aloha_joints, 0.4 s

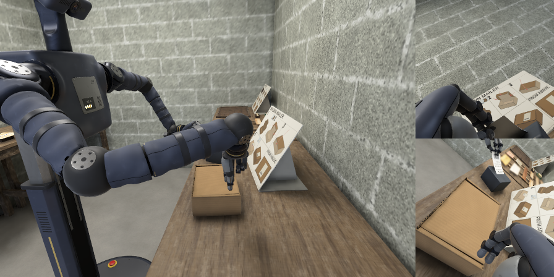R joints 57 27 -49 69 87 -82 -63, 587 -121 143, 0 0 -100, -4 100 0, 30, tips 15 24 125, 24 70 125, 6 69 126, -10 40 66, -22 39 59. L joints 30 82 -92 89 67 70 5, 445 424 125, 80 -37 -47, -42 20 -89, 0, tips 15 -42 123, 23 -51 125, 6 -52 125, -10 -41 57, -22 -41 51. Torso joints 771. Base. Camera 591 -718 475, -10 95 -31, 99 9 -4
[0.531, 1.435, -1.601, 1.560, 1.163, 1.226, 0.093, 0.00, 0.015, -0.042, 0.123, 0.023, -0.051, 0.125, 0.006, -0.052, 0.125, -0.010, -0.041, 0.057, -0.022, -0.041, 0.051, 0.994, 0.466, -0.861, 1.211, 1.517, -1.438, -1.100, 0.31, 0.015, 0.024, 0.125, 0.024, 0.070, 0.125, 0.006, 0.069, 0.126, -0.010, 0.040, 0.066, -0.022, 0.039, 0.059, 0.771, 0.000, 0.000, 0.000]

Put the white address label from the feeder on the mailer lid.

[0.529, 1.532, -1.580, 1.737, 1.216, 1.202, 0.007, 0.00, 0.019, -0.069, 0.109, 0.019, -0.034, 0.117, 0.005, -0.036, 0.115, -0.010, -0.042, 0.056, -0.021, -0.041, 0.052, 0.995, 0.465, -0.861, 1.208, 1.517, -1.438, -1.103, 0.31, 0.015, 0.024, 0.124, 0.024, 0.070, 0.125, 0.006, 0.069, 0.126, -0.010, 0.040, 0.066, -0.021, 0.039, 0.059, 0.771, 0.000, 0.000, 0.000]
